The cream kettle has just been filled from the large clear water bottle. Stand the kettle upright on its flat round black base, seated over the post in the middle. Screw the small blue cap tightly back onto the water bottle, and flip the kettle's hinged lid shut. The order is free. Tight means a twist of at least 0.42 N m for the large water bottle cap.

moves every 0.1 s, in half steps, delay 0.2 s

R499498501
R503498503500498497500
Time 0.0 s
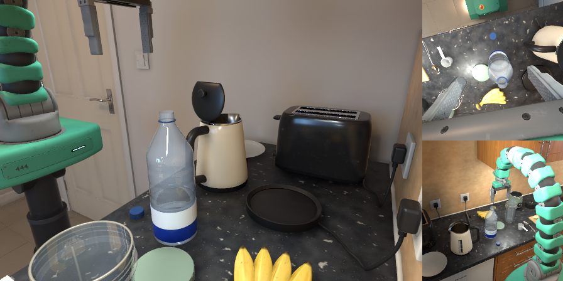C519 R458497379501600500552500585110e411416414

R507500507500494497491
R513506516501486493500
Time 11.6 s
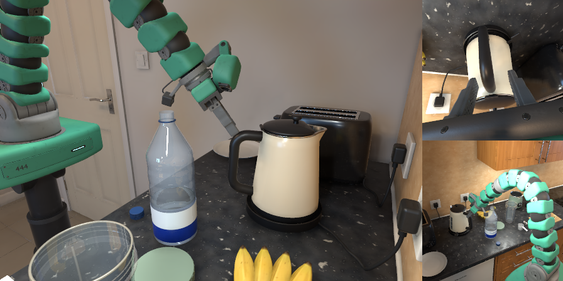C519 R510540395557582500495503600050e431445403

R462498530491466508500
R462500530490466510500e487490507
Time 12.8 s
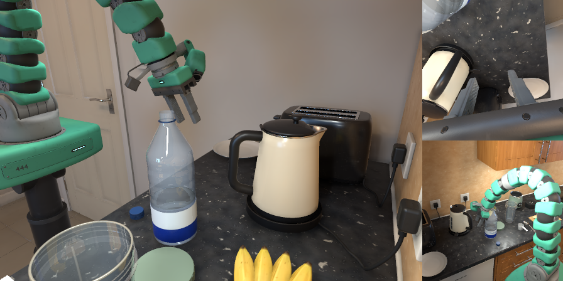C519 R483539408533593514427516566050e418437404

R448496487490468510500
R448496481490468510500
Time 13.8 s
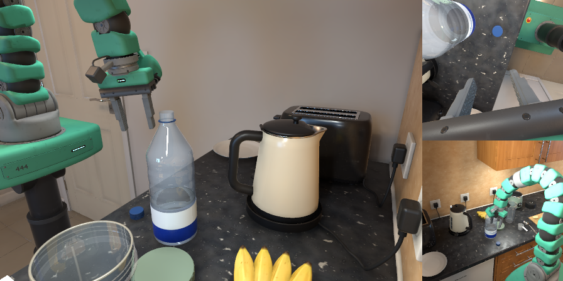C519 R454540396510599508401509507056e404434397

R477548477493478507500
R484560479494482506500
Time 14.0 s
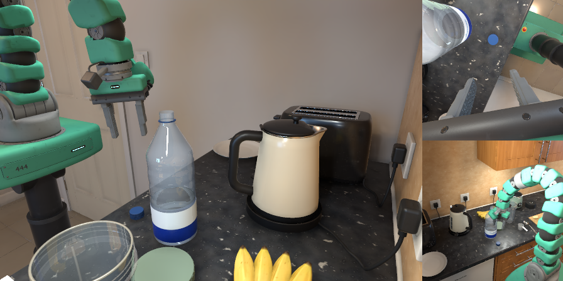C519 R451542393507600507400507499056e403436395

R497576486496486504500
R504588490496488504500
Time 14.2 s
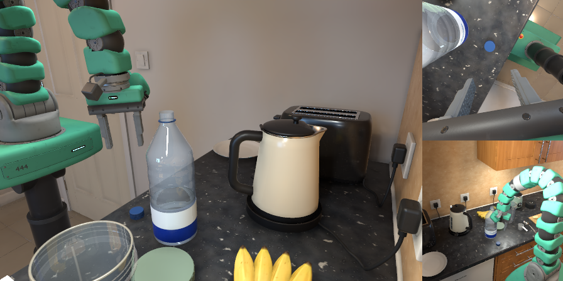C519 R448550390504600504401504489059e405438394

R509592492496488501500
R509586494496490501500
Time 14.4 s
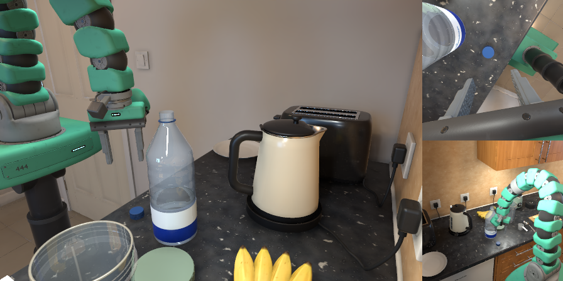C519 R449559388502600503401502483059e411443392

R506562497497494500500
R506538500499496499500
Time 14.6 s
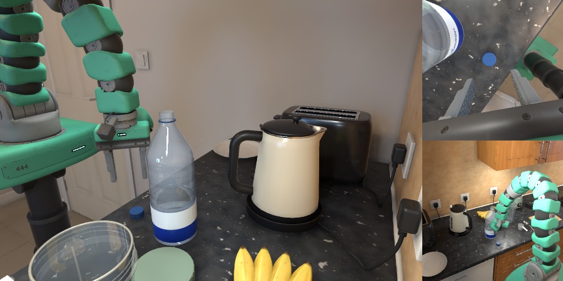C519 R450570387500600501402500479059e418450390

R500516500
hold
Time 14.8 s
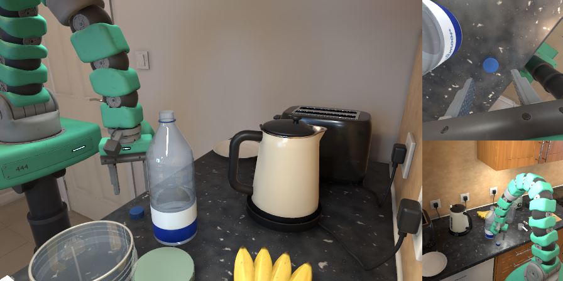C519 R451576387500600501403500477059e424456389

hold
hold
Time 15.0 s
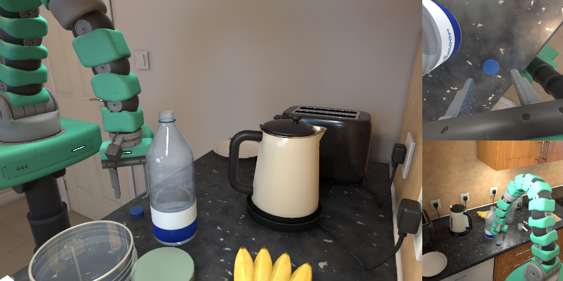C519 R451577387500600500403500476059e425458389

R500508500
R499518499
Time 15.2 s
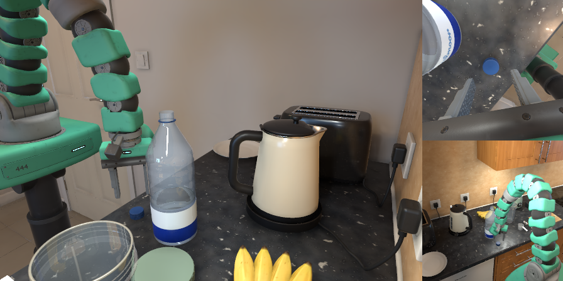C519 R451577387500600500403500476059e425457389

R500532497
R503540497
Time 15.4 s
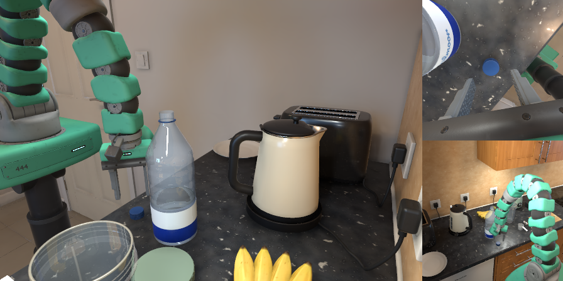C519 R451579387500600500403500476059e426458389

R501538499
R497532500
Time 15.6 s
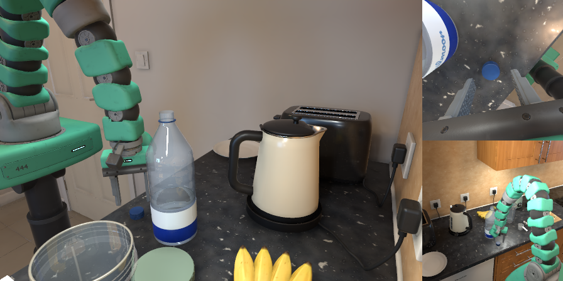C519 R451582386500600500403500477059e428461388

R497522500
R500510500
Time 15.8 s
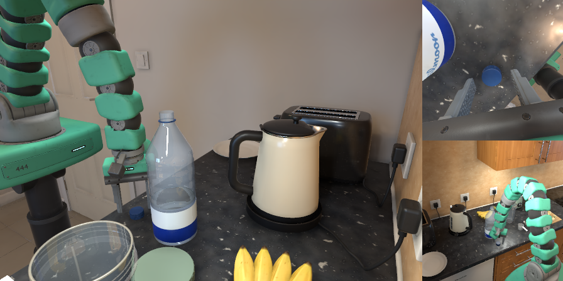C519 R451588386500600500403500477059e431465387

hold
R500498500
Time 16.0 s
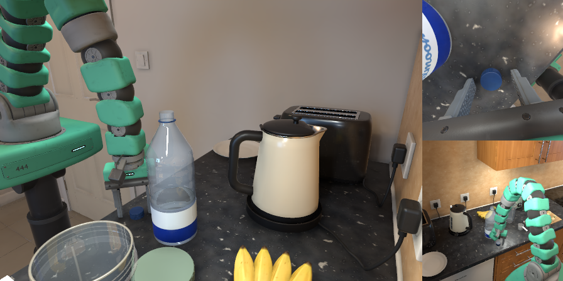C519 R451590386500600500403500476059e432467387

R500498500500500500460
R499498501500500500460
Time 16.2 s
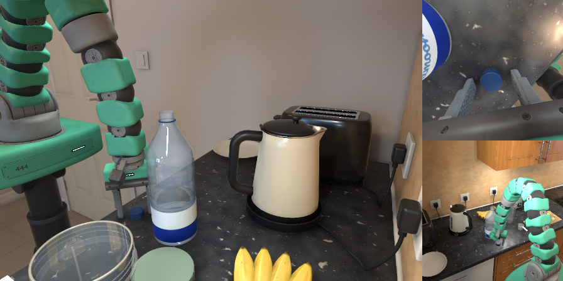C519 R451590386500600500403500476059e433468387

R499496501500500500460
R499496499500500500490
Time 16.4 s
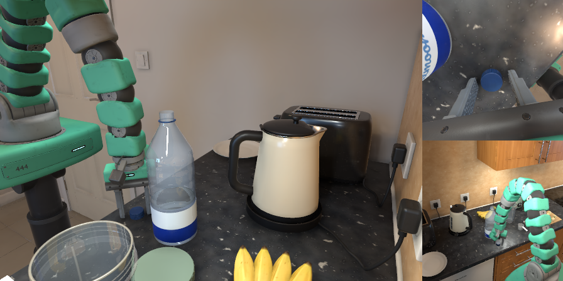C519 R451591386500600500403500476036e433468387

R500498500500500500490
R499498501500500500490
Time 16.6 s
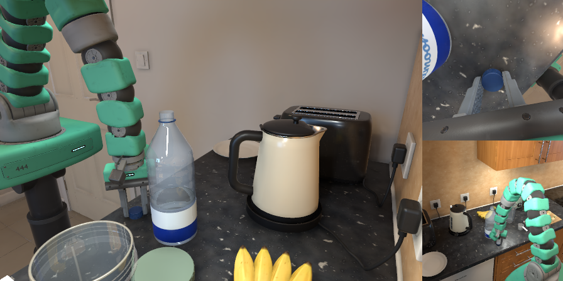C519 R451590386500600500403500476033e433468387

hold
hold
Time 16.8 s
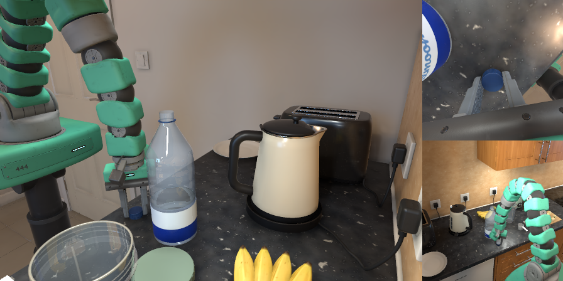C519 R451590386500600500403500476033e433468387

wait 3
R499484501
R494466503
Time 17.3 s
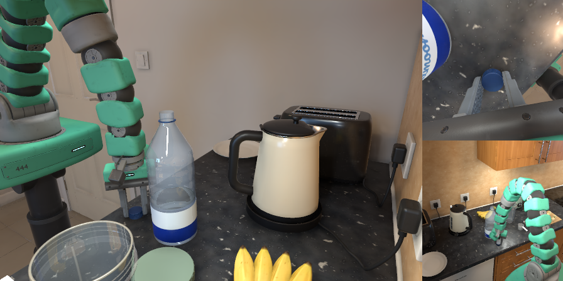C519 R451590386500600500403500476033e433468387

R491442506
R491420506
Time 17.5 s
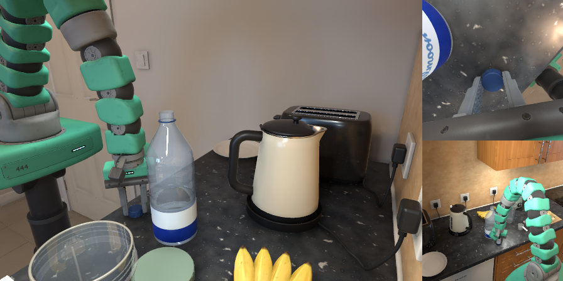C519 R451588386500600500403500476033e432467387

R490406504e448430518
R489402506501498501500e446430520
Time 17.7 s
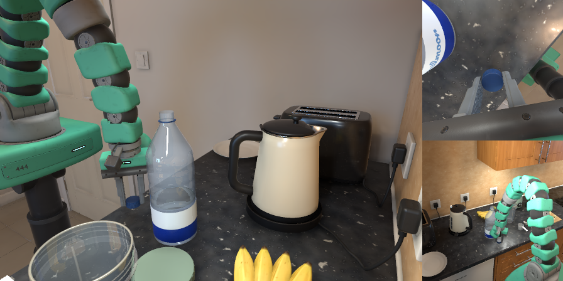C519 R450581387501600500403501476033e428462388

R493398507e441434517
R493398507500498503500e441440514
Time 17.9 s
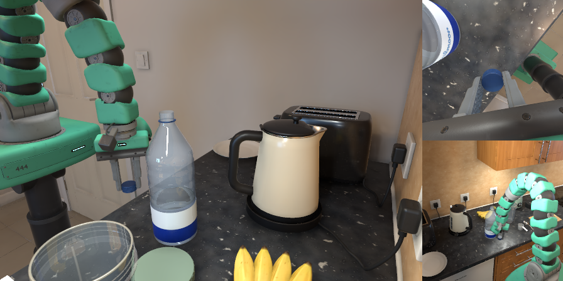C519 R449570387501600500403501476033e422454390

R493400504500496503500e445446513
R496402501500494503500
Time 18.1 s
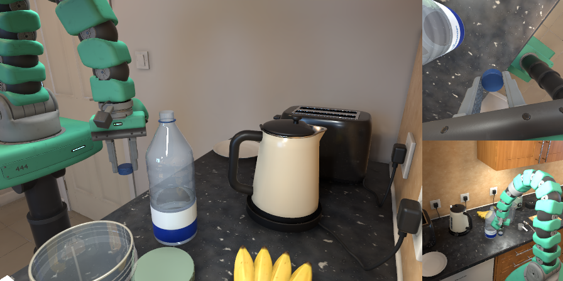C519 R448559388501600500403501475033e415446392

R506402497501492501500
R514402492501490501500
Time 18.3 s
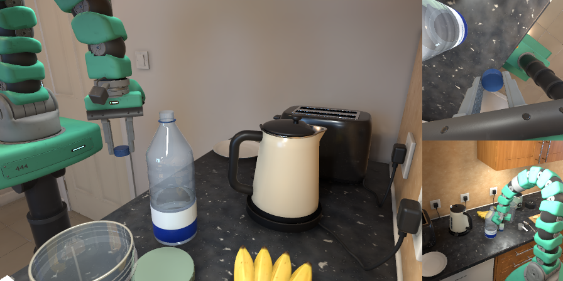C519 R447548389501600500404500473033e408439394

R524404487500486503500
R531406483499484501500
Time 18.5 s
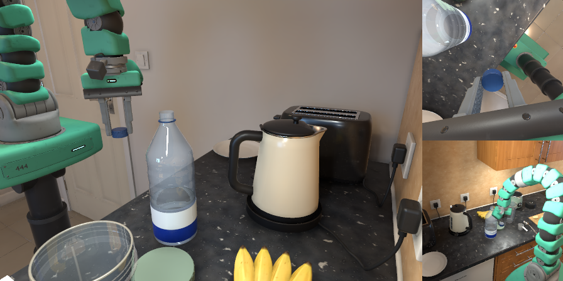C519 R447540388501600500404501471033e402434395

R540420477499484501500
R548434472499484501500
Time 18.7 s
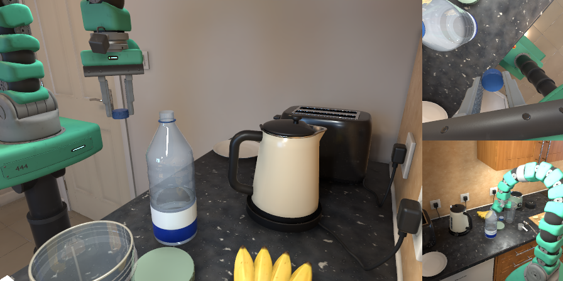C519 R450526387500600501406500465033e400431395

R562456466497484500500
R571474461497484500500
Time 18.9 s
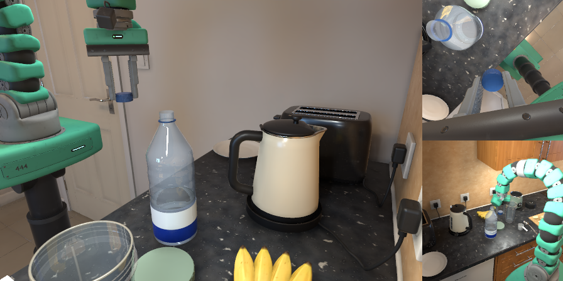C519 R455518384500600501409500459033e400428395

R576490455499484499500
R575502456497486500500
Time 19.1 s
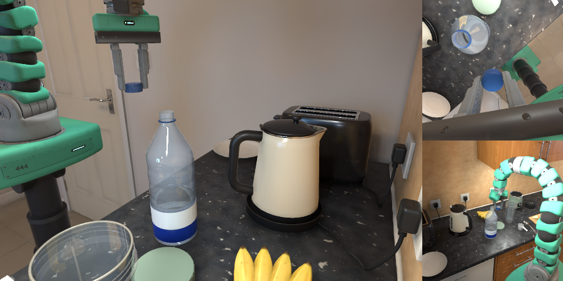C519 R460514381500600501411500455033e406428394

R557502466496488499500
R535502482
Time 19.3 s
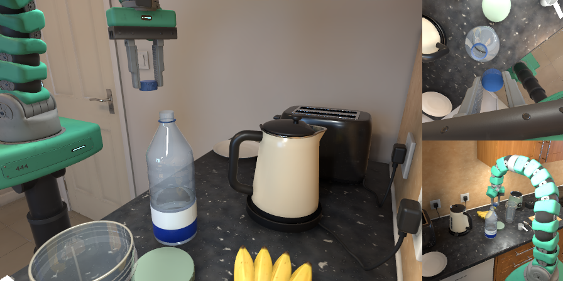C519 R470513375499600502414500449033e414430393

R514498492
R504500499500498500500
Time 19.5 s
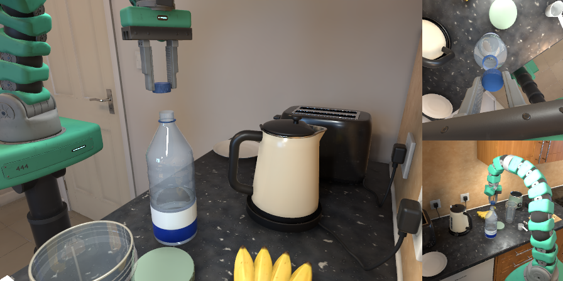C519 R476513372499600501416500445033e421432393

R500500500500498500500
hold
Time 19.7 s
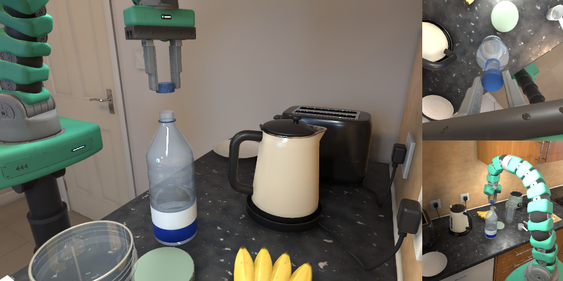C519 R477513371500600500416500445033e423433393

R499500501
R497506500
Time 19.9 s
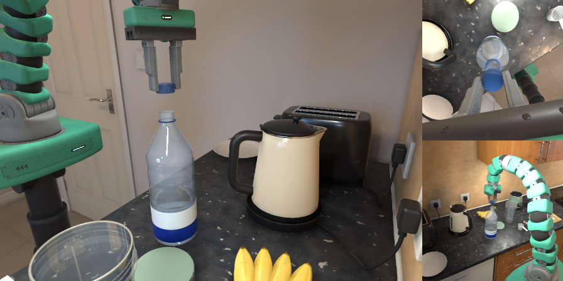C519 R477513371500600500417500445033e424433393

R496512501
R497524503
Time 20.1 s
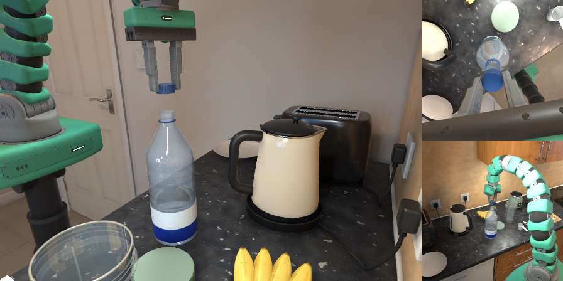C519 R477514371500600500417500445033e424433393

R499532501
R499532499
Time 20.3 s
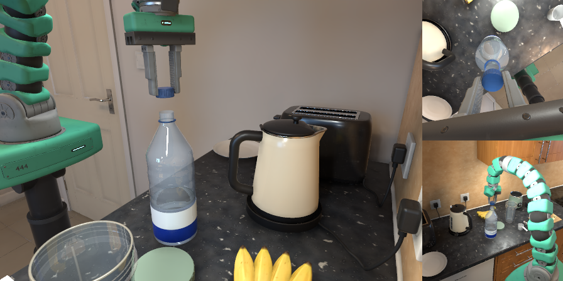C519 R476516371500600500417500445033e423434393

R497528500
R497522503
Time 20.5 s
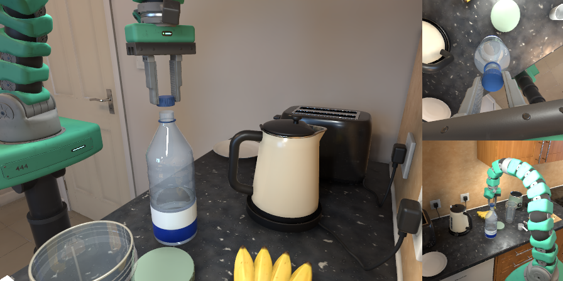C519 R477520371500600500417500445033e424435392

R499520501
R500514500
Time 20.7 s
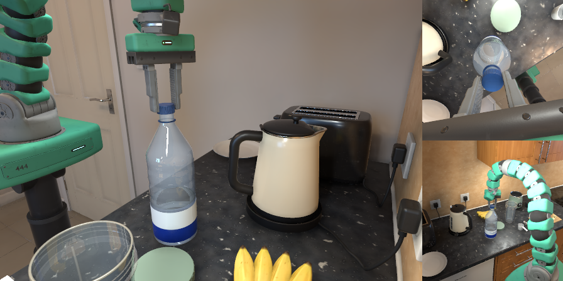C519 R476523371500600500417500445033e424437391

R499512501500504500500
R499514501500524500500
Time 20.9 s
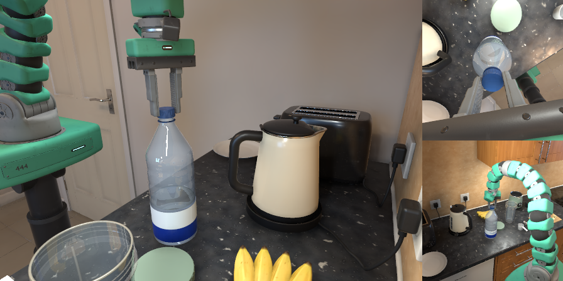C519 R476525371500600500417500445033e424438391

R499514501500548500500
R500514500499574501500
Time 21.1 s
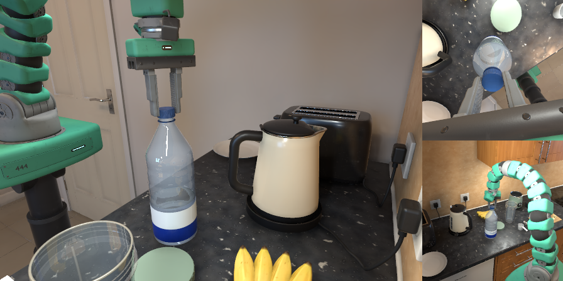C519 R476525371500600500416500446033e424438391

R500514500500594503500
R497512500500602500500
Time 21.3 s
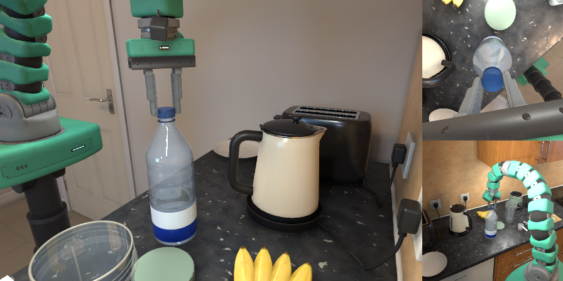C519 R477525371500600500405500468033e424437391

R497512500499604501500
R497512500500606503500
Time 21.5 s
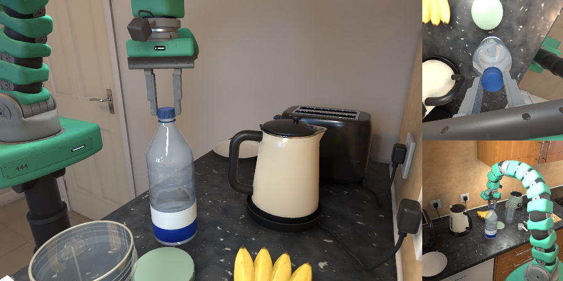C519 R477525371500600500400500496033e425437391

R499512501499606501500
R496512501499604501500
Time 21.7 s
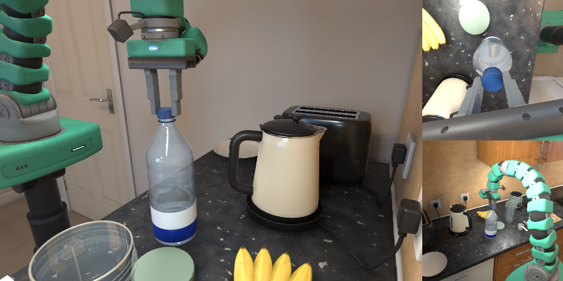C519 R477525371500600500410500544033e425436392

R496512501500604503500
R497512500500604503500
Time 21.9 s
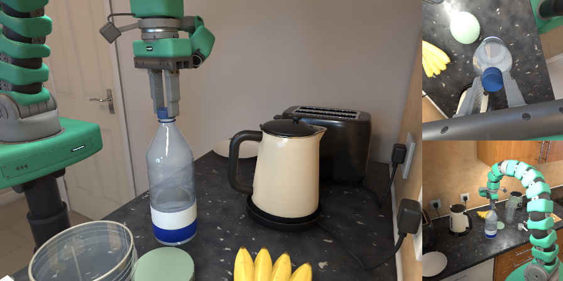C519 R477525371501600500435501576033e426435393

R499512501500604503500
R496512501500606503500
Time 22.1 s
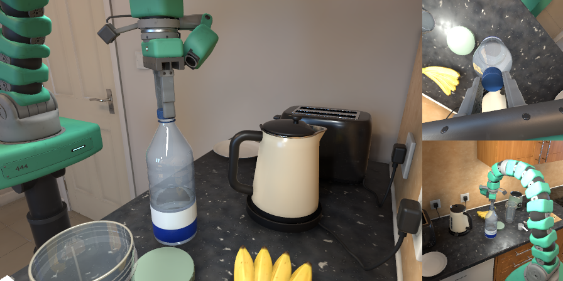C519 R477525371501600500469500595033e426434393

R496512501500606503500
R497512500500604503500
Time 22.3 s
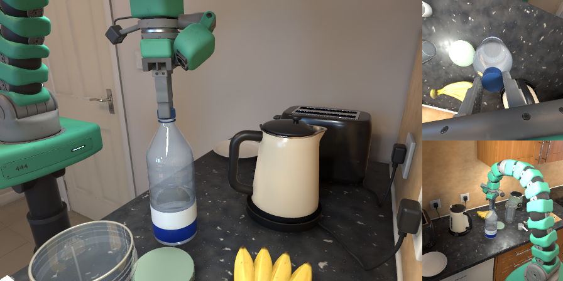C519 R477525371501600500509500600033e427434395

R497512500501604504500
R496510501501604504500
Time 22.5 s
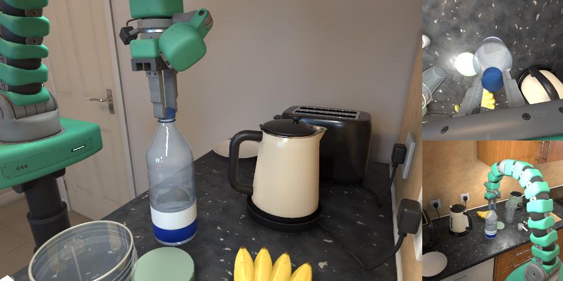C519 R477525371501600500547500588033e428433396

R496510501500602503500
R496510501500588503500
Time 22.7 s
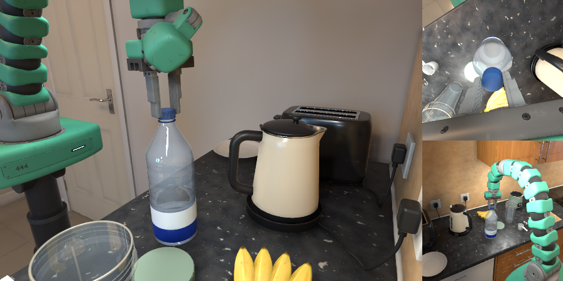C519 R477525371501600500571499570033e429433397

R497510500501568504500
R497510500501538504500
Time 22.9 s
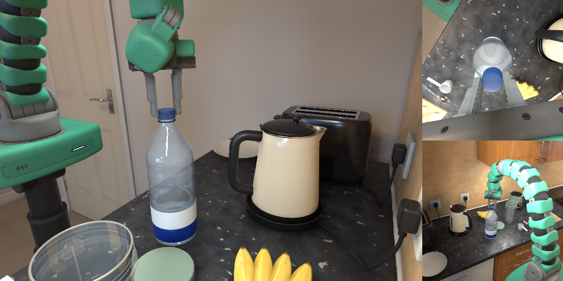C519 R477525371501600499595499530033e430433399

hold
R496510501501502501500
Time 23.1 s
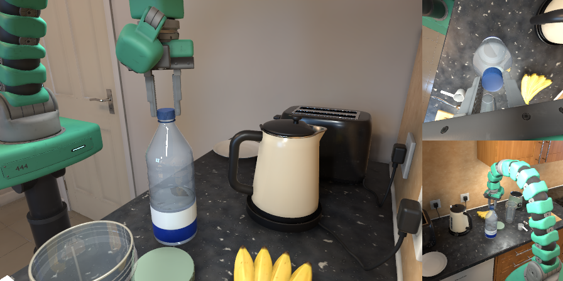C519 R477525371501600500600499509033e431433399

hold
R497510500501504504500
